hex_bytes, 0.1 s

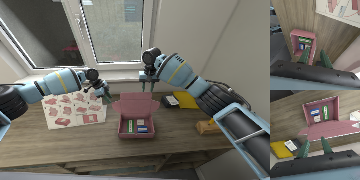R 78 355 441, -1 100 3, -100 -1 -4, 40. L -175 441 442, 35 94 1, -1 0 100, 36. Base. Camera 679, 0 63 78, 100 0 0

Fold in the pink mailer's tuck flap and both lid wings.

7FA7FC80680C814591A34800800800800800800AB4800800800
